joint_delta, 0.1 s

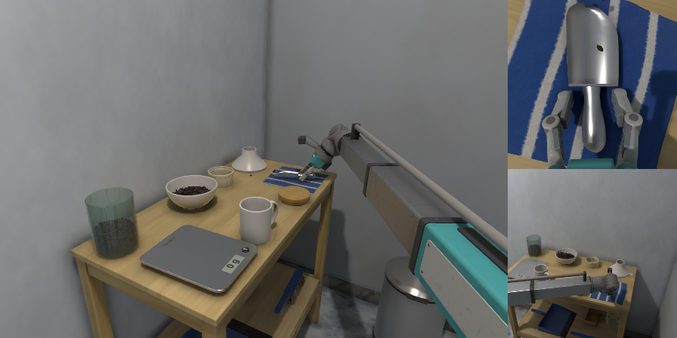R joints 16 233 233 36 -78 96, 1029 -161 19, 35 50 -79, 88 -46 10, 38. Torso joints 414. Camera 62 306 458, 89 -26 -37, -28 -96 1

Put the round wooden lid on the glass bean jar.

R504499499522500495500
